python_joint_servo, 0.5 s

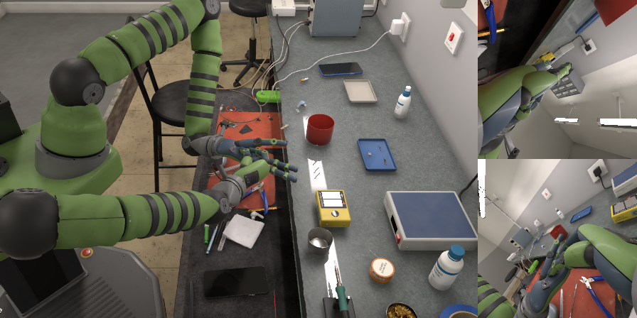R joints -28 91 34 71 -105 -25 109, 341 514 160, -75 59 -29, 61 79 4, 0, tips 16 28 147, 15 51 143, 6 34 76. L joints 95 56 24 136 -78 -93 142, 382 527 231, 58 7 82, -79 -20 58, 55, tips 79 -102 100, 37 -166 107, 6 -179 113. Torso joints 493. Camera 909 -84 895, -52 52 -68, 71 71 0
right.servo_j([-0.484, 1.596, 0.590, 1.241, -1.829, -0.438, 1.907])
right.gripper.move(0.000)
right.move_thumb(0.016, 0.028, 0.147)
right.move_index(0.015, 0.051, 0.143)
right.move_middle(0.006, 0.034, 0.076)
left.servo_j([1.658, 0.976, 0.427, 2.366, -1.364, -1.616, 2.478])
left.gripper.move(0.055)
left.move_thumb(0.079, -0.102, 0.100)
left.move_index(0.037, -0.166, 0.107)
left.move_middle(0.006, -0.179, 0.113)
torso.move(0.493)

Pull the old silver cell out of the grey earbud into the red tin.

right.servo_j([-0.485, 1.582, 0.584, 1.243, -1.832, -0.444, 1.922])
right.move_thumb(0.015, 0.032, 0.146)
right.move_index(0.015, 0.048, 0.144)
right.move_middle(0.006, 0.034, 0.081)
left.servo_j([1.659, 0.974, 0.426, 2.367, -1.362, -1.615, 2.479])
left.move_index(0.037, -0.165, 0.107)
